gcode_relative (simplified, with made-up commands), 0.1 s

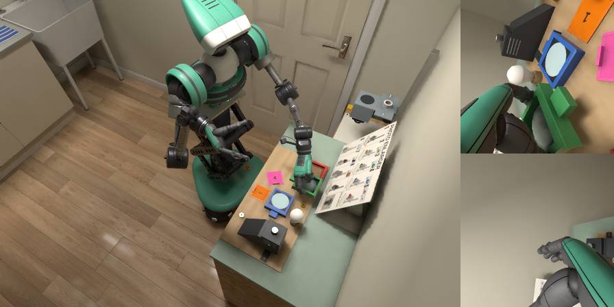R 474 -303 1317, 74 65 16, 64 -63 -43, 96, tips 15 -12 123, 21 106 124, 4 106 125, -13 107 122, -28 104 102. L 620 -64 928, 51 13 -85, -25 97 0, 92, tips 15 6 125, 24 -101 125, 7 -100 125, -10 -40 58, -21 -40 52. Base. Camera 886 -734 2064, -44 39 -81, 71 71 -4

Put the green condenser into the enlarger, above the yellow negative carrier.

T2 G91 G1 X-0.4 Y0.2 Z3.2 A0.0 B0.0 C0.0 S77.2
